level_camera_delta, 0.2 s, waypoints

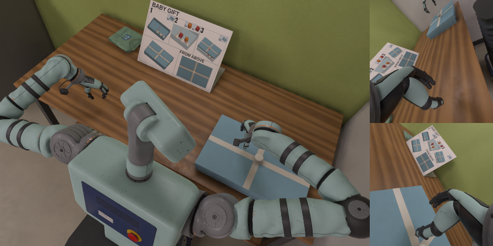R 272 823 492, 0 100 0, 5 0 100, 60, tips 12 3 104, 18 75 105, 3 76 105. L -306 891 708, 0 100 0, -98 0 -21, 32, tips 13 -17 105, 18 -62 106, 3 -62 105. Base. Camera 994, 5 83 55, 100 -7 0

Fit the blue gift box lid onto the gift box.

R472495512501493500501t500499500i500501500m500500500 L500500500 B500500500
